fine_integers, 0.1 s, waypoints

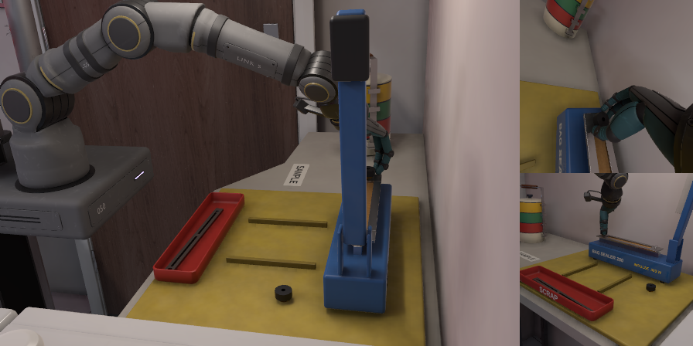R 657 75 114, 0 0 -100, 71 71 -1, 26, tips 13 21 104, 18 63 106, 3 56 105. Base. Camera 716 -824 491, -26 89 -39, 97 25 -7
65671,7505,11410,-11986,-29033,86,2615,1276,2066,10424,1810,6276,10564,348,5606,10465,0,0,0

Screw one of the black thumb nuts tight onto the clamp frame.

65568,7602,11405,-19458,-24627,107,0,1966,6639,7559,1703,2876,9048,398,4019,9707,24,-17,5
